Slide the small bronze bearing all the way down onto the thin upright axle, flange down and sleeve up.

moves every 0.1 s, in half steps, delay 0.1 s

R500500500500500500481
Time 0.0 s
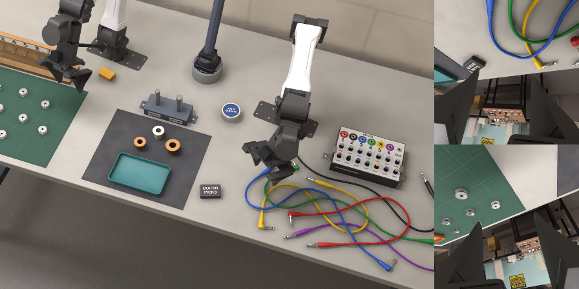C557 R407866533478583449583488445075 L550871466458585467560499420075

R514498493502494501500
R532498483502484501500
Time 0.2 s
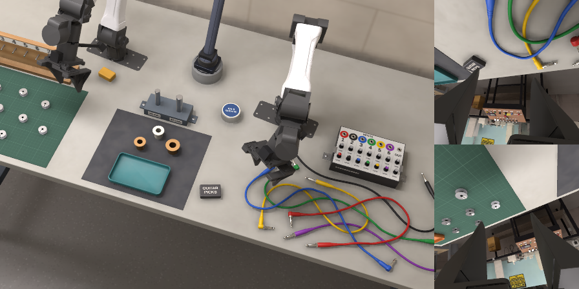C557 R407866533478583449583488445057 L550871466458585467560499420075

R561496467503472505500
R585498453505462507500
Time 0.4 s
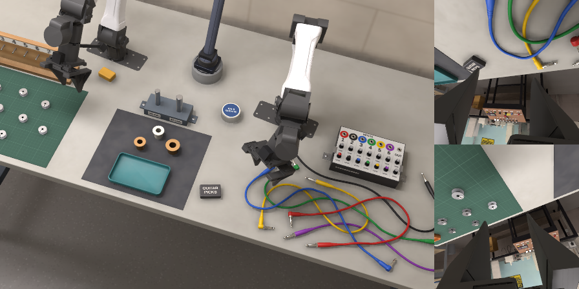C557 R410866531480583448585488449056 L550871466458585467560499420075

R603500440506456508500
R613502432506454508500
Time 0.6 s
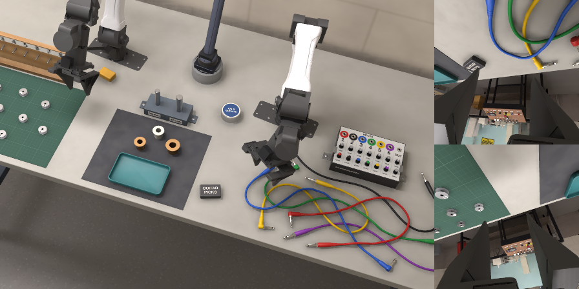C557 R417866527485583447591490459056 L550871466458585467560499420075

R615506429505456509500
R615512429504456508500
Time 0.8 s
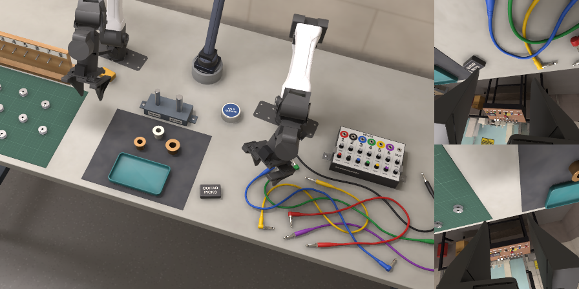C557 R426866523492585447596492472056 L550871466458585467560499420075

R614522428502456510500
R611532425501456508500
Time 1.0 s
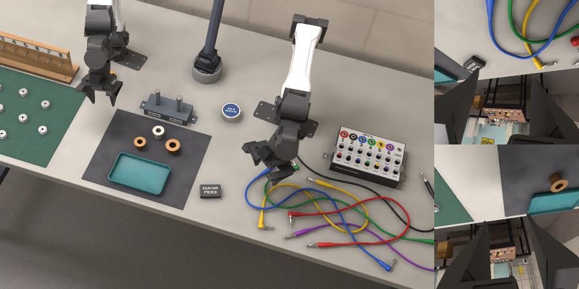C557 R436867518497586448599494484056 L550871466458585467560499420075

R606540427501456508500
R600542432501456508500
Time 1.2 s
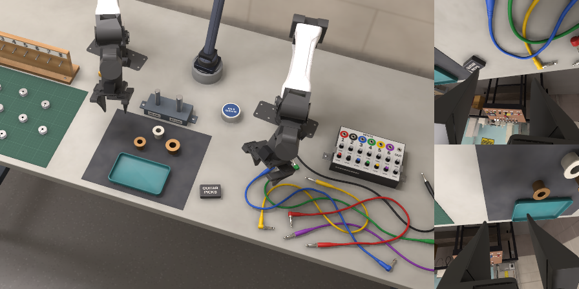C557 R444870513501587450600496495056 L550871466458585467560499420075

R584540439499460507500
R563534451498468506500
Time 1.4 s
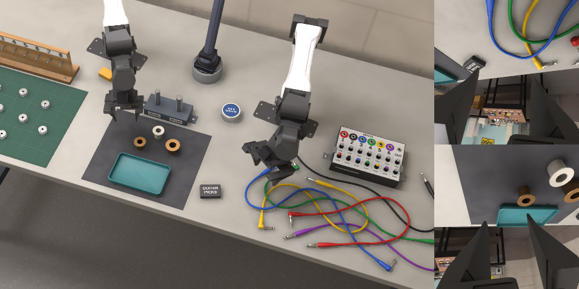C557 R452874509505588452600498506056 L550871466458585467560499420075

R542524465496478505500
R526514475
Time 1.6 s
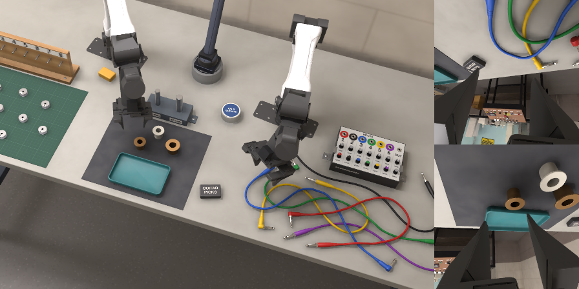C557 R457877506507588453599499514056 L550871466458585467560499420075

R515506481
hold
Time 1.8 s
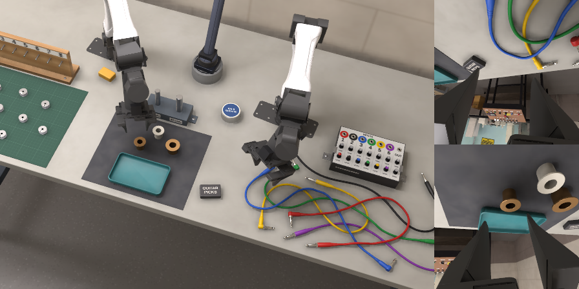C557 R459878504508588453599500517056 L550871466458585467560499420075

hold
hold
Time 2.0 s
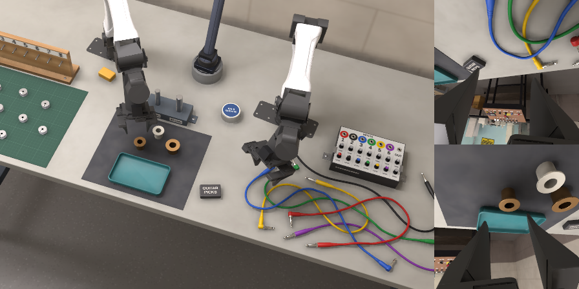C557 R459878504508588453599500517056 L550871466458585467560499420075

R504502493
R507522488497496497500
R512544482495494496500
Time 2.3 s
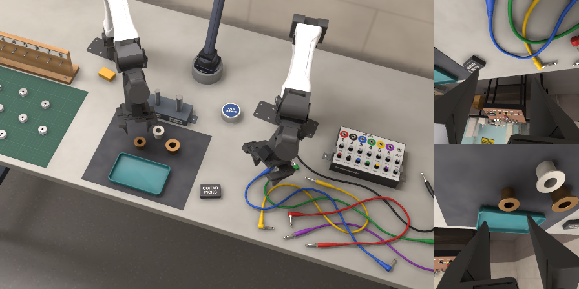C557 R459878503508588452599500517056 L550871466458585467560499420075

R512560476494494495500
R513562472491496492500
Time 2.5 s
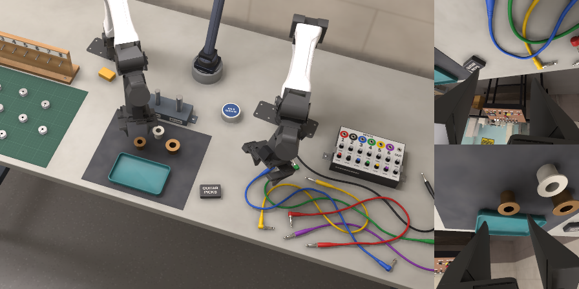C557 R460882503509588453598499517056 L550871466458585467560499420075

R513546469
R511530470
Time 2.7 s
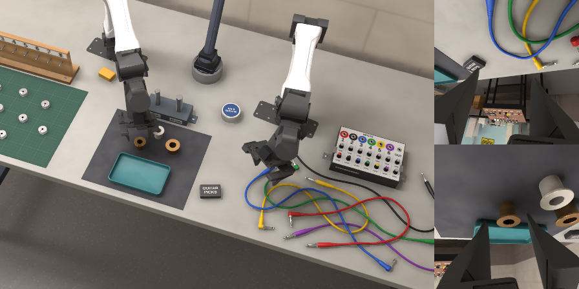C557 R460887503510588453598498518056 L550871466458585467560499420075

hold
R505504481
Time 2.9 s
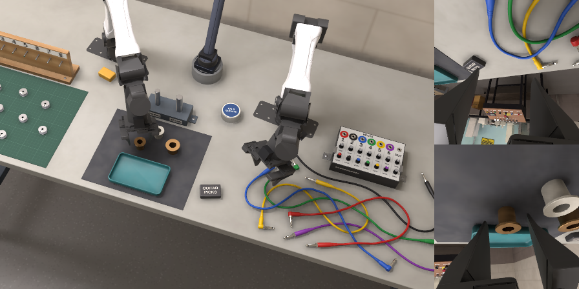C557 R461890501511587452598498518056 L550871466458585467560499420075

hold
hold
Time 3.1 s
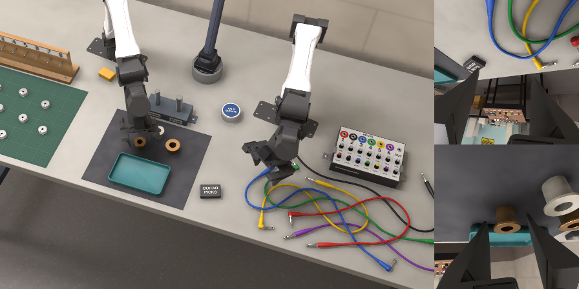C557 R461890500512586450598497518056 L550871466458585467560499420075

R502502494498496499460 L500500500500500500479
R503502497498496499460
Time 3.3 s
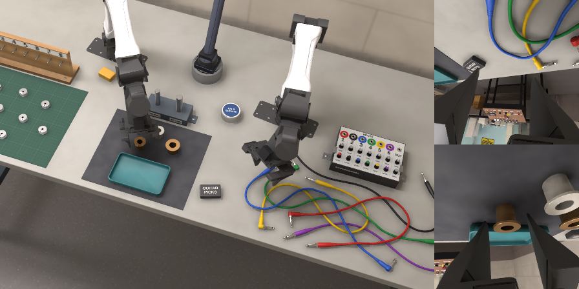C557 R461890500512586450598497518056 L550871466458585467560499420075

R503502497500496500460
R501502498500498500490
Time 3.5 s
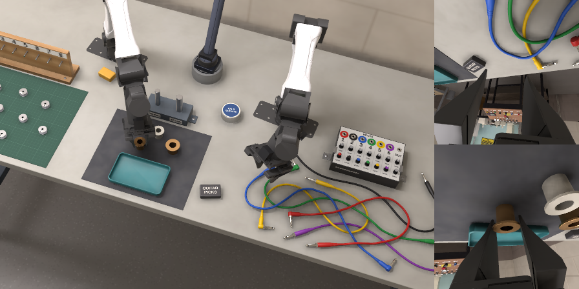C557 R461890500512586450598497518034 L550871466458585467560499420054

R501498498498498499490 L499498502499500502500
R501488498501500493490 L493488505500502510500
R503472500503502484500 L485476509499502520500
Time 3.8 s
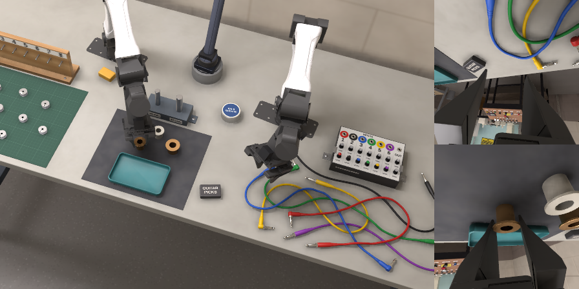C557 R461890499512586450598497518034 L550871466458584467560499420054

R506452499507504472500 L469458516496504533500
R512432502510506459500 L453440523497506544500
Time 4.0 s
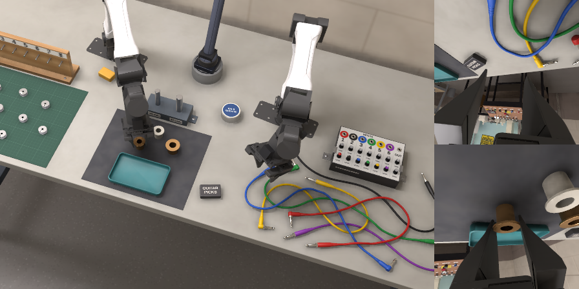C557 R460889499514585450598494518034 L550869466455583466561501421054

R518424507516508449500 L436428530498508550500
R521422515520508441500 L426420537500508554500
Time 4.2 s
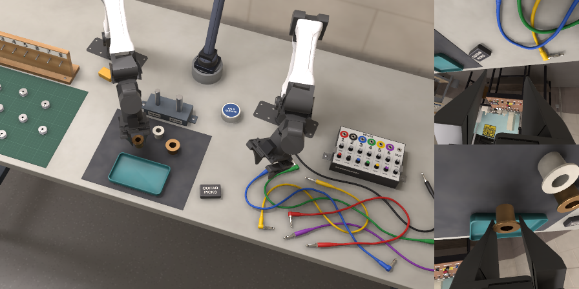C557 R460883498520584450598486516034 L547865467448578465560504420054

R526420519522508438500 L418414544500510557500
R530416520524508437500 L415414550501508558500
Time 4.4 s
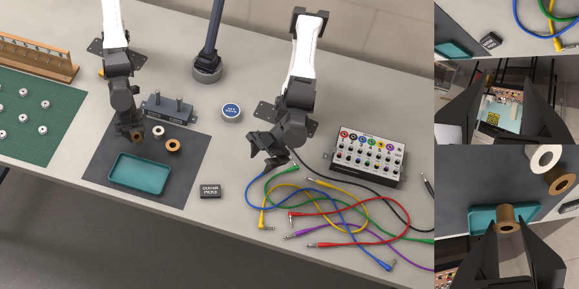C557 R460878497529582451596474513034 L543859469439571465557509418054

R532414518524508437500 L411416551500508560500
R536410516522508435500 L410420550500508560500
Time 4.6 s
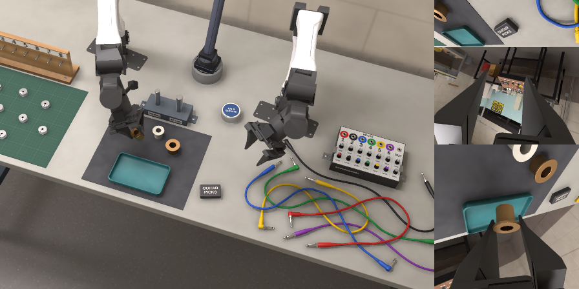C557 R461872497538580453592461509034 L538854473430562466554516417054

R537410518523508434500 L408420546499506558500
R542410519523508434500 L407420540497506560500
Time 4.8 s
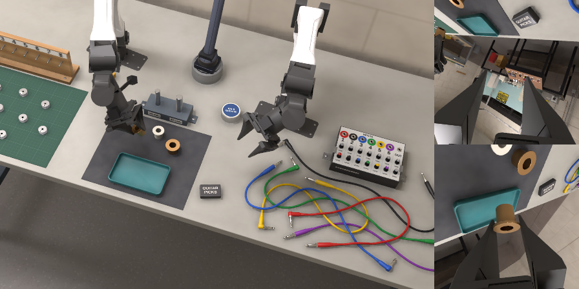C557 R462866497547576455586449506034 L532849478422553468550522416054

R544406518523508434500 L407422538496506559500
R546404517523508434500 L407422538496504559500
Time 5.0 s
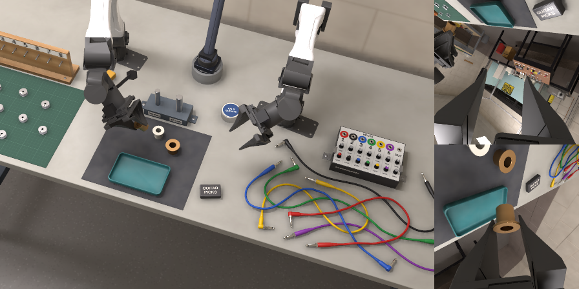C557 R464861497556570456578438502034 L525845482415543469545528415054

R545402514522508432500 L407422538494504557500
R545400511520510434500 L407422540493502559500
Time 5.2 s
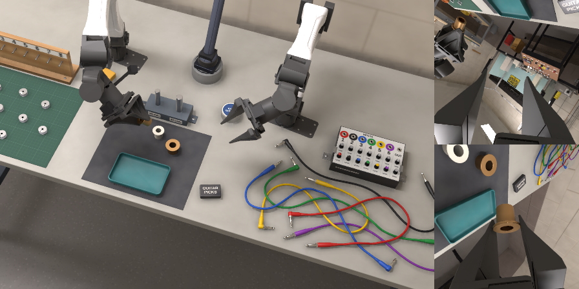C557 R466855498564564458569428497034 L519841486410532471539533414054

R545398511519510433500 L408424536492500561500
R545398506518510434500 L409428529492498561500
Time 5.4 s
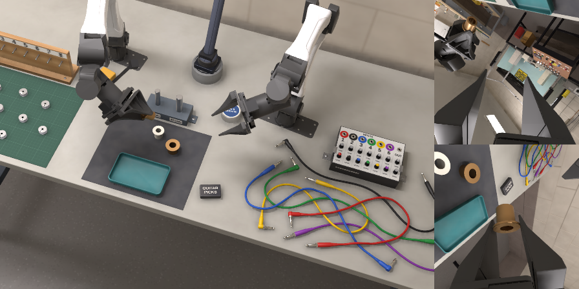C557 R468849499572556459559419491034 L512838491406521475532538413054

R542402503516510433500 L411430523492496563500
R538408498516510433500 L415428521491494565500
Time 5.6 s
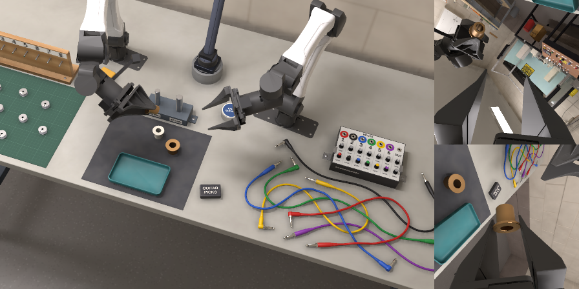C557 R471844500577548459547413486034 L505837495403511477526541413054

R533414494516510433500 L424430518490494566500
R532416490513510433500 L436430515488494568500
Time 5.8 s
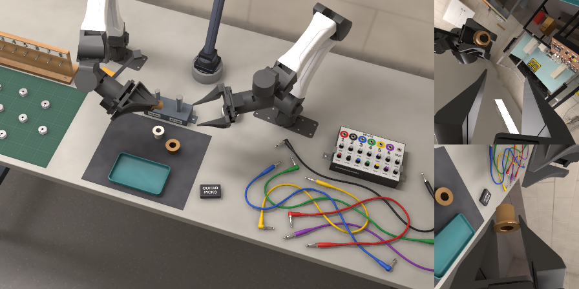C557 R473840500582539458534408480034 L499836498402500478520544412054

R526420488509510438500 L450430511487494567500
R519424487506508445500 L464430509486494564500
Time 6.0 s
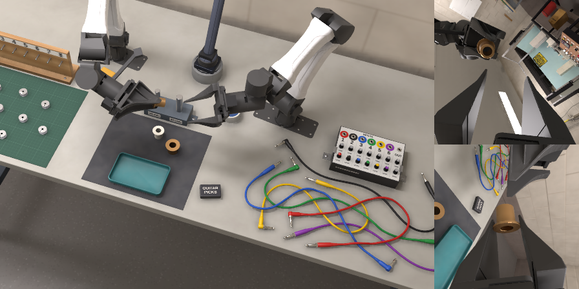C557 R476837500586529457520405474034 L493836500403490478515546412054

R513430490500506456500 L478428508488494555500
R508440494497502469500 L491430505488494547500
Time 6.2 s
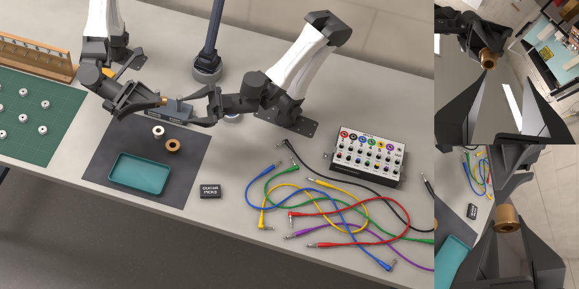C557 R477834499587521455507405470034 L490835501405480478510547412054

hold
R503464500495498488500
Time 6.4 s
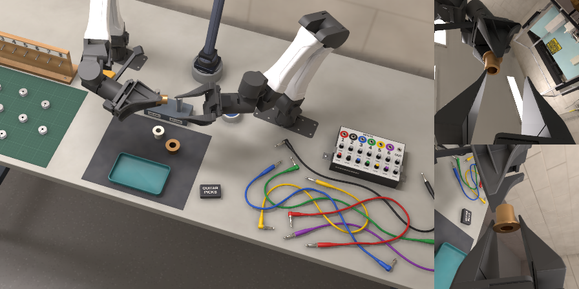C557 R477831498588514454500405470034 L488831501407470478507545411054

hold
hold
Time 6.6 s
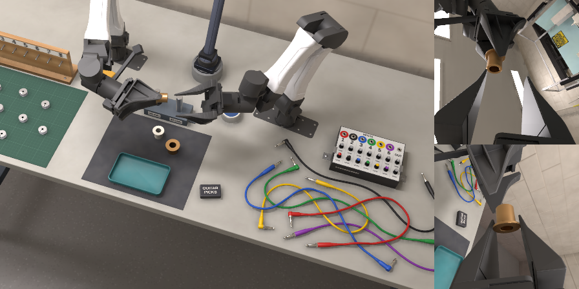C557 R477829498588512454498404471034 L489828501409465478505544410054

L490478502498500509500
L478470505497500510500
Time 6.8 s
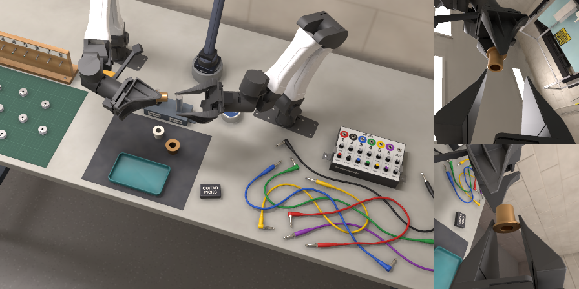C557 R477828498588511454497404471034 L489827501410463478505543410054

L465462508494502516500
L461458504494500521500
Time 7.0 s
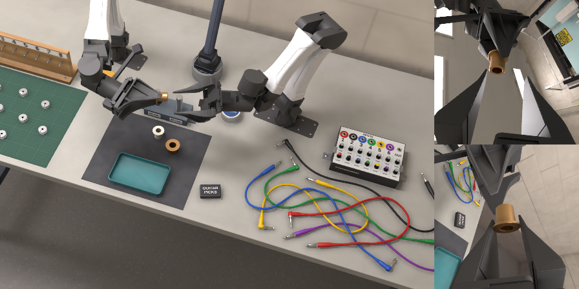C557 R477828498588511454497404472034 L487827502410462479503543410054

L462460500492498522500
L467462496491498524500
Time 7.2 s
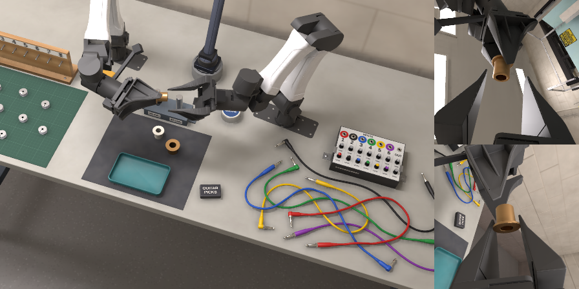C557 R477828498588511454497404472034 L483825503410460480501543410054

L478462495492496522500
L488466495
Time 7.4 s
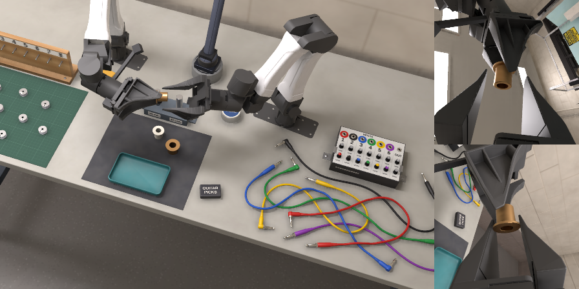C557 R477828498588511454497404472034 L480824503412457481499542409054

L497470497
hold
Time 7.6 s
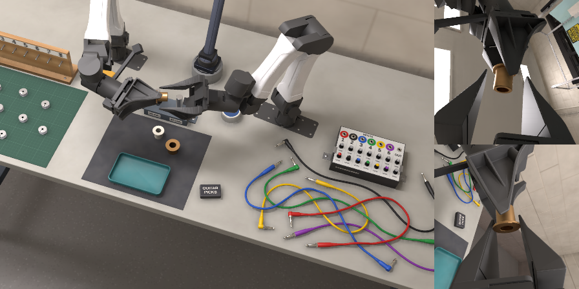C557 R477828498588511454497404471034 L479823503413454481498541409054

hold
hold
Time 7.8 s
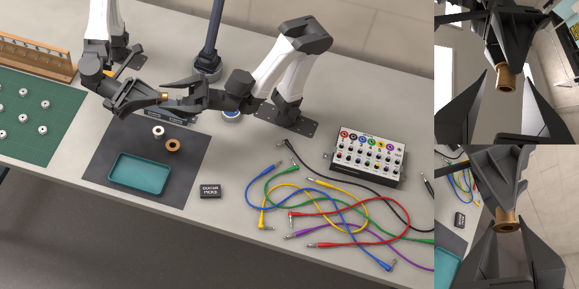C557 R477828498588511454497404471034 L479822503414452481497541409054

L503490497497498503460
L501492498497498503460
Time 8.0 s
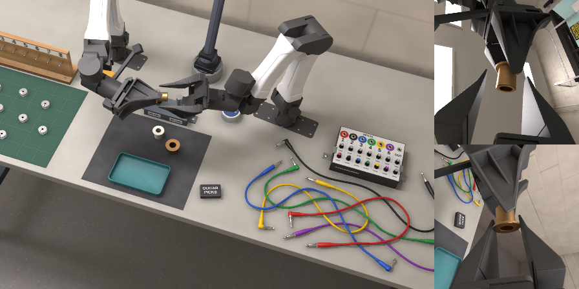C557 R477828498588511454497404471034 L479821503415452481497541409054

L501492498497498503460
L501492498497498503470
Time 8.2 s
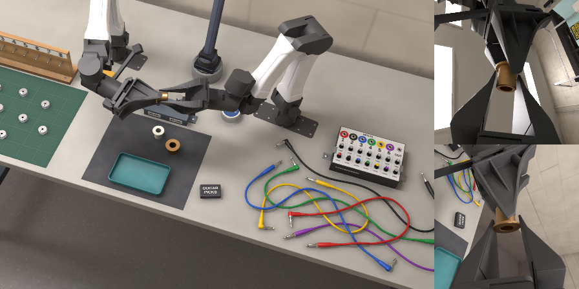C557 R477828498588511454497404471034 L479821503415452481497541409024

hold
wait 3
R502494504498498499524
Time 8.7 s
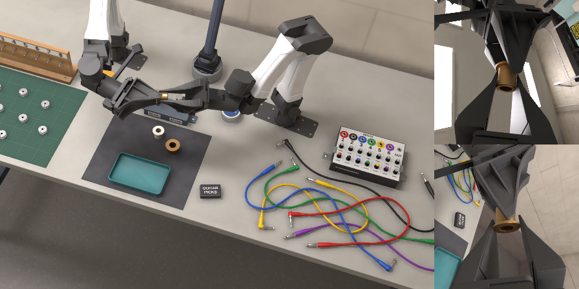C557 R477828498588511454497404472034 L479821503415452481497540409024

hold
hold
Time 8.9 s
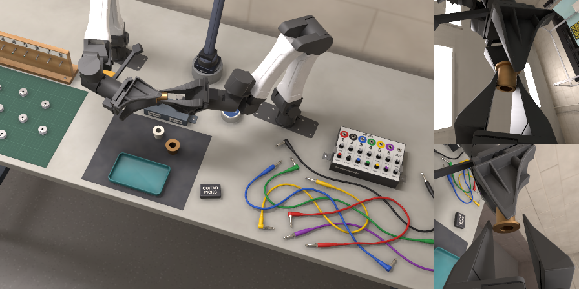C557 R477828498588511454497404472056 L479821503415452481497540409024

R502494504
R490496502497504500500 L503494500
R467498499495512503500 L506494499497498500500
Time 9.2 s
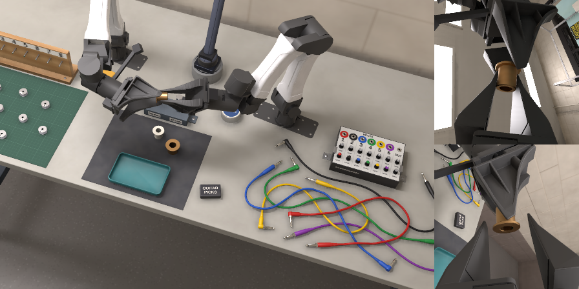C557 R477828498588511454497404472058 L479821503415452481497540409024

R445504491492524509500 L509498502495500493500
R430510479489532517500 L511506509494504482500
